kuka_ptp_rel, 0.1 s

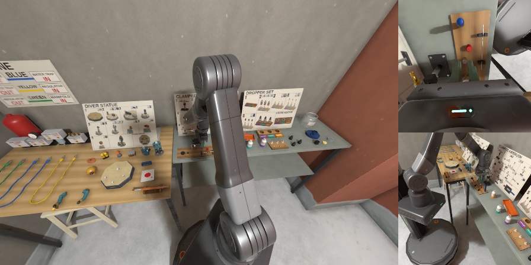R joints -58 44 89 0 47 -75, 378 381 48, -1 0 -100, -73 -68 0, 16. Torso joints 433. Base. Head 36 42. Camera -102 52 681, 60 44 -67, 59 -80 0

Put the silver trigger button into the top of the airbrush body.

PTP_REL {A1 0.04, A2 0.53, A3 0.11, A4 0.01, A5 -0.64, A6 -0.05}
GRIP(15.8)
